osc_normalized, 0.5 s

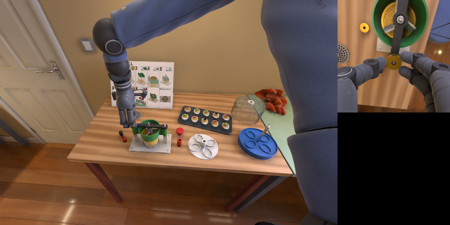R 607 77 165, 0 0 -100, -99 15 0, 23, tips 0 -25 178, 15 20 178, -15 20 178. Base. Camera 139 -17 619, 73 -12 -67, -17 -99 0

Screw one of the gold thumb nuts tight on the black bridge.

[0.000, 0.000, 0.000, 0.000, 0.000, 0.000, 0.96, 0.000, 0.096, -0.037, 0.000, -0.094, -0.028, 0.000, -0.087, -0.027, 0.000, 0.000, 0.000]
